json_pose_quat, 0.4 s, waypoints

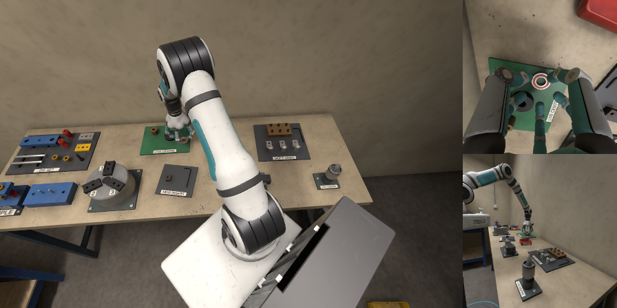R 622 -155 58, 0 0 -100, -11 99 0, 52, tips 0 -34 146, 32 -11 146, 20 27 146, -20 28 146, -32 -11 146. Camera -6 135 842, 40 -40 -83, -71 -71 0
{"arm": {"position": [0.622, -0.155, 0.058], "rotation": [0.002, 0.057, -0.998, 0.000], "gripper": 0.052, "thumb": [0.000, -0.034, 0.146], "index": [0.032, -0.011, 0.146], "middle": [0.020, 0.027, 0.146], "ring": [-0.020, 0.028, 0.146], "little": [-0.032, -0.011, 0.146]}}

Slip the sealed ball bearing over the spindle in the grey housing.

{"arm": {"position": [0.619, -0.155, 0.024], "rotation": [0.001, 0.056, -0.998, 0.000], "thumb": [0.000, -0.033, 0.146], "ring": [-0.020, 0.027, 0.146]}}
